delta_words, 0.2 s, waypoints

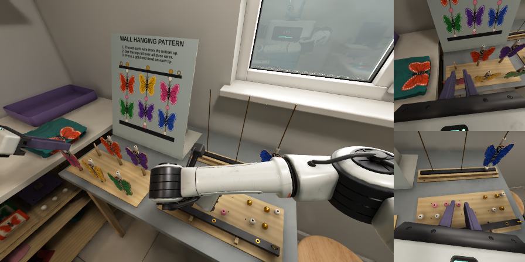R 48 457 299, 39 79 47, 77 0 -64, 28. L -454 368 406, 30 72 62, 90 0 -43, 23. Base. Camera 1249, 0 60 80, 100 0 0

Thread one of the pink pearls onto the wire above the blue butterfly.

R right 0 tipaway 0 L left 22 down 4 near 4 tipaway 1 B500500500
